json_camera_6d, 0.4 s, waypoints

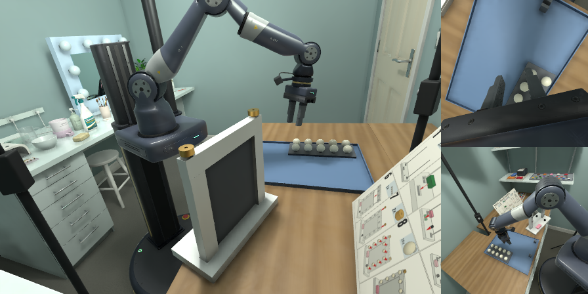R 266 -94 816, -7 93 35, -38 -35 86, 38. Base. Camera 454, -12 -90 -43
{"arm": {"position": [0.266, -0.094, 0.816], "rotation": [-0.921, 0.076, -0.382, -0.384, -0.347, 0.856], "gripper": 0.038}, "base": [0.000, 0.000, 0.000]}

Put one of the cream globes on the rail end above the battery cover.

{"arm": {"position": [0.308, -0.039, 0.899], "rotation": [-0.900, 0.044, -0.434, -0.422, -0.342, 0.840], "gripper": 0.038}, "base": [0.000, 0.000, 0.000]}
